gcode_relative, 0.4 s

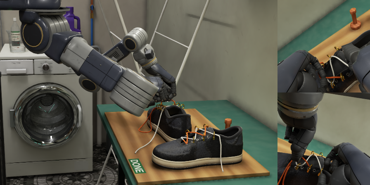R 446 -54 126, 42 21 -88, 91 -12 40, 10, tips 17 29 107, 18 65 108, 7 43 74, -10 41 66, -22 39 59. L 477 13 112, -9 -9 -99, -100 0 9, 0, tips 17 -39 107, 19 -51 109, 6 -45 63, -10 -43 56, -22 -42 51. Base. Camera 68 -1384 526, 22 94 -25, 98 -22 3

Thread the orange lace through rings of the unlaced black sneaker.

T1 G91 G1 X0.9 Y2.4 Z-2.0 A8.2 B-0.4 C-4.7 S9.9
T2 G91 G1 X-4.5 Y-11.5 Z-4.4 A-1.1 B-0.9 C0.4 S0.4
